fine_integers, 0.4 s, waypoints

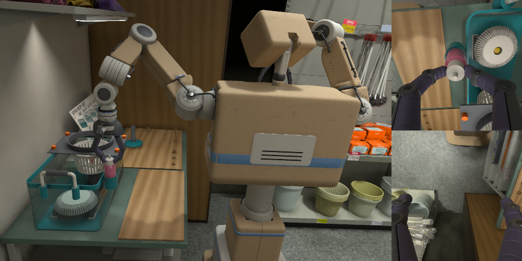R 390 -119 473, 0 0 -100, 0 100 0, 126, tips 0 -74 146, 0 74 147. L 3 545 248, -1 0 -100, 4 100 0, 19, tips 0 16 145, 0 -20 145. Base. Camera -864 329 711, 93 -8 -37, -5 -100 7
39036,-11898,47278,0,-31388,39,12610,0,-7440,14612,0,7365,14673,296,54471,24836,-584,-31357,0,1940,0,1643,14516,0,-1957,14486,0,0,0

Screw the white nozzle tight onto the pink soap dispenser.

39011,-11837,47339,-1,-31402,26,12610,0,-7436,14613,0,7360,14675,296,54471,24236,-14574,-27859,-22,489,0,-1084,13097,0,1922,12331,-39,4,0
